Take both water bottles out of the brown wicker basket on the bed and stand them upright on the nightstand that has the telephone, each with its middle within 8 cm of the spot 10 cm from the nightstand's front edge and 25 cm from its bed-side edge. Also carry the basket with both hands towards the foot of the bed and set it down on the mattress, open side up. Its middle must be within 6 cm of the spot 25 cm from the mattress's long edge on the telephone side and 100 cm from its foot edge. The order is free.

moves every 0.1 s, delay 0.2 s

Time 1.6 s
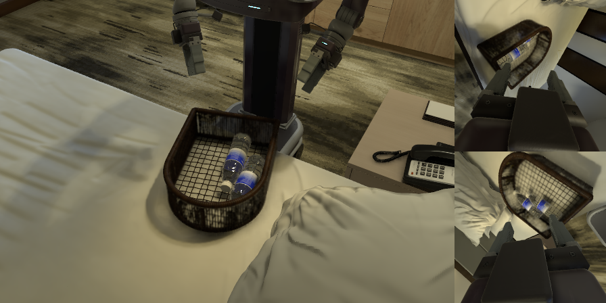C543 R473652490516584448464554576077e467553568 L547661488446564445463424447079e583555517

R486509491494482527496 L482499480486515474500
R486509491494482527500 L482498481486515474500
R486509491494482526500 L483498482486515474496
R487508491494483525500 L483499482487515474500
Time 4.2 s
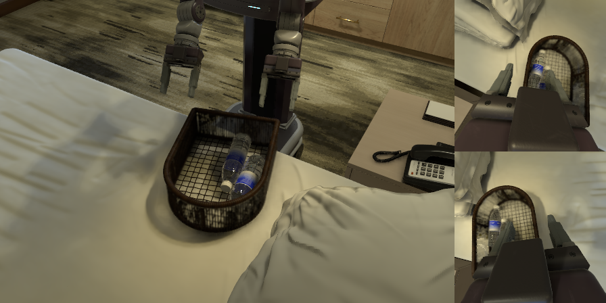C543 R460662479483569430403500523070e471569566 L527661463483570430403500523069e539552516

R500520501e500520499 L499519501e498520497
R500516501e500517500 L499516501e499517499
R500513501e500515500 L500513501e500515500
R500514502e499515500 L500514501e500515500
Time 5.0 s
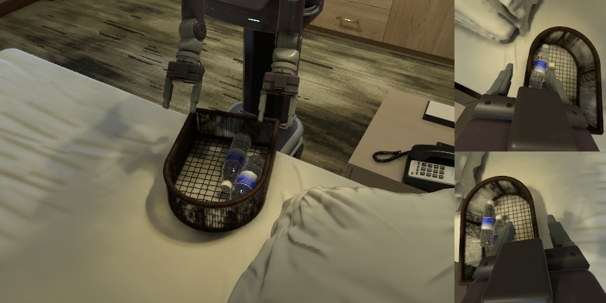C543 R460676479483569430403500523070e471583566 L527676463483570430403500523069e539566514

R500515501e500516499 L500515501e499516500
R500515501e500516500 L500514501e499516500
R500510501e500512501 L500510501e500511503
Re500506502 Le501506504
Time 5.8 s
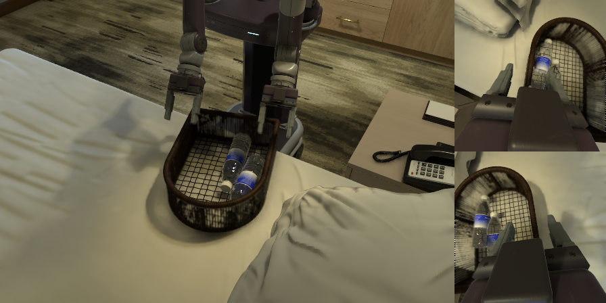C543 R460685479483569430403500523070e471593566 L527685463483569430403500523069e539576515

R499502500501500500497 L499502500501500499500
R498509496504500499500 L498509497504500499500
R496517492507500498496 L497516492507500498494
R495523488510500497500 L496523489510500497500
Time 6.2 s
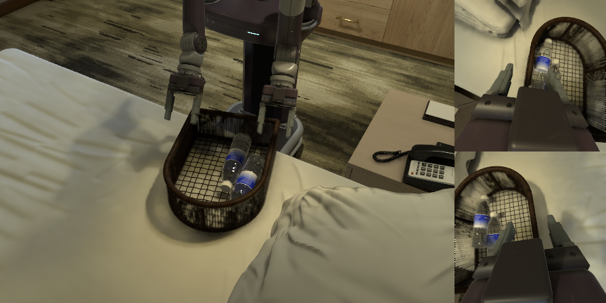C543 R460685479483570430403500523067e471593566 L527685463484570431403500523069e539576515

R495525487512499497500 L495526488512500497493
R496524488509499497500 L495524489509500498500
R497520489506500498500 L496520490506500498500
R497517489504500499497 L497517491504500499500
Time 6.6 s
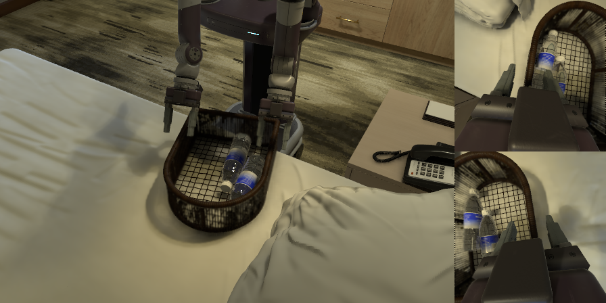C543 R458695474486580441403500523063e468595553 L525695458486579441403500523060e538581510

R497517490 L497517491503500499500
R497514488 L497515490
R497510490 L497511492
R498506493 L499507495
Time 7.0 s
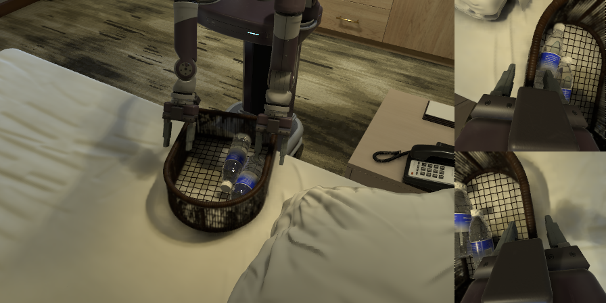C543 R457704470488584448403500523060e467601544 L524704454488584447403500523060e536588505

R499501496 L500503499
hold
hold
R500499501500500500460 L500499501500500500460
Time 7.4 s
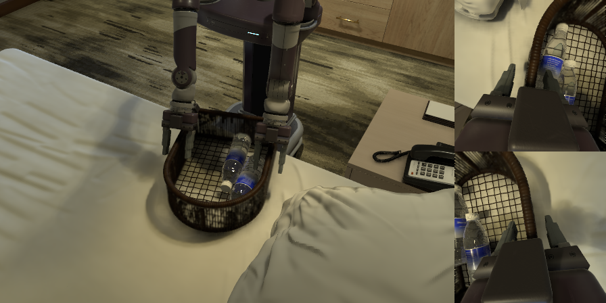C543 R456708467488584447403500523060e466606543 L524708451488584447403500523060e536593503

R500499501500500500460 L499499501500500500460
R500499501500500500461 L499499501500500500460
L500499501500500500490
L500499501500500500490
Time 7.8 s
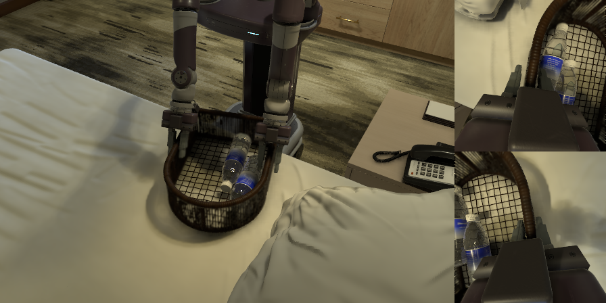C543 R456708467487584447403500523022e466606543 L523708451488584447403500523022e536593503

L500499501499499500490
hold
hold
hold
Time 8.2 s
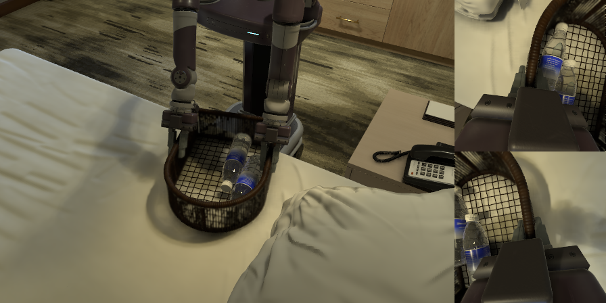C543 R456708467487584447403500523022e466607543 L523708451488584447403500523022e536593503

hold
R500494502 L500494501
R500488502 L499488502
R499479503 L498479502500500500500
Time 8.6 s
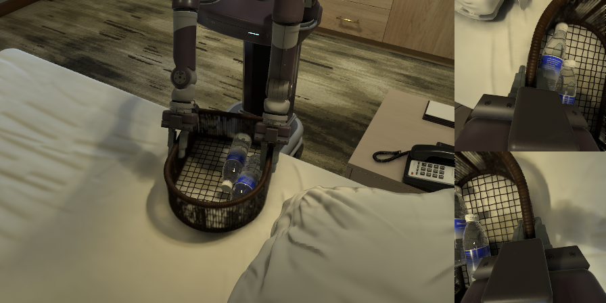C543 R456708466488584447403500523022e466607543 L523708451488584447403501523022e536593503

R497473504 L496472502
R491470507 L490470505
R484470511499501499500 L482469509500501500500
R476479515499502499500 L475477512
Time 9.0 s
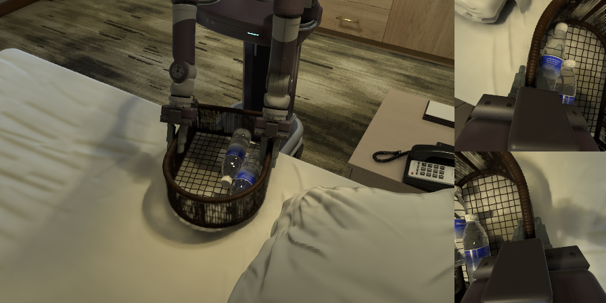C543 R455702467487584448403499523022e466601544 L523702452488584447403500523022e536587506

R471488518 L469486514500502500500
R467495521499503500500 L465493515499503500500
R463497527500504500500 L460495518499504501500
R461499532500505500500 L457495522500504501500
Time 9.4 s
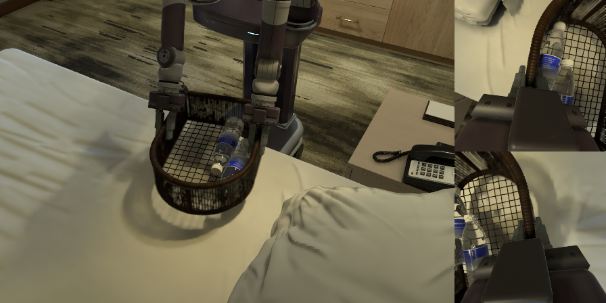C543 R446694472488584447403500524022e460592548 L513695456488584448403501524022e530581512

R459498532499505501500e480505524 L454493521499505501500e469498508
R459500533499505501500e481506525 L455495522500505501500e468496507
R456499533500505501500e480504524 L452496522500505501500e468499511
R457502534501505500500 L453498524501505500500
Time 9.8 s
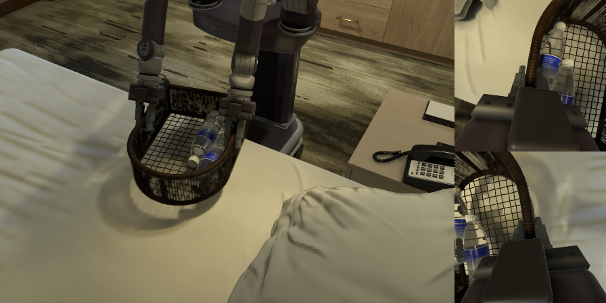C543 R430694482486584448404501527022e451591555 L496694463486584448404501528022e519581517

R458498530500505501500 L454494521500504501500
R459498530500504501500 L455495521500504502500
R459498529501504501500 L455494521500504502500
R460499529501504501500 L456494520500504501500
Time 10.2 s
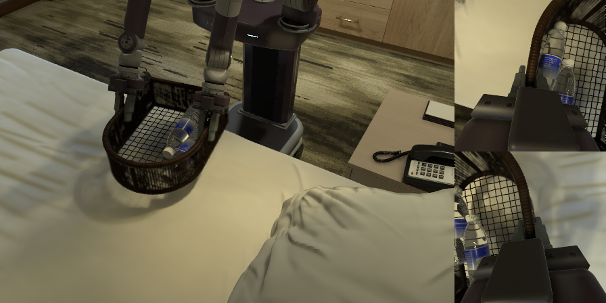C543 R411694494483584448405501532022e442593565 L477695471483584449406501533022e507582523

R460501528501505501500 L456495520500504501500
R465504525 L461499518500504502500
R472509520501503502500 L468506514
R481515515501503501500e486514500 L478511510
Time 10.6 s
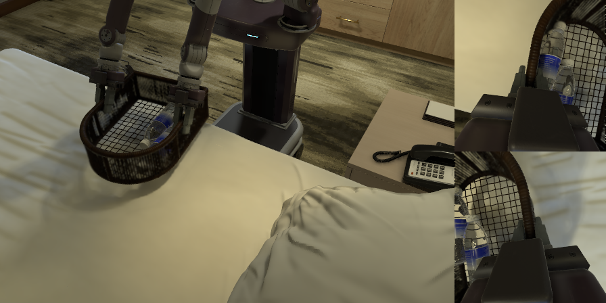C543 R393694504481584449407502537022e433594571 L458695479481584450407501537022e497586530

R490518510 L488514507500502501500
R496518506 L494514504
R499516504 L498512503
R500512503 L499509502
